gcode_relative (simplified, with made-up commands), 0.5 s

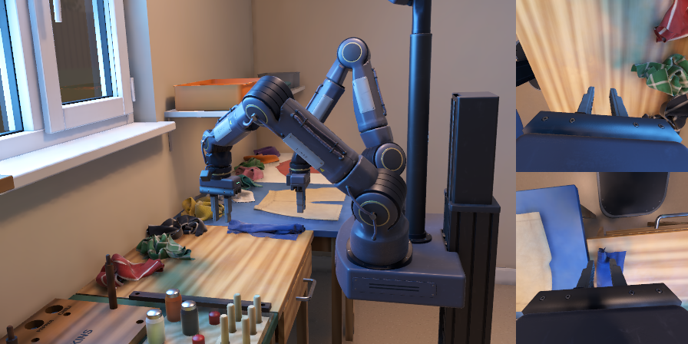R 319 -230 852, 0 -1 -100, 0 100 -1, 28. L 505 32 896, 0 0 -100, 98 -19 0, 28. Base. Camera 41 1355 1353, 25 -94 -23, -97 -25 -4

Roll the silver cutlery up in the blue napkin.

T1 G91 G1 X1.0 Y-0.5 Z-1.7
T2 G91 G1 X6.3 Y-47.8 Z-1.6 A1.0 B-2.8 C-15.9 S31.1
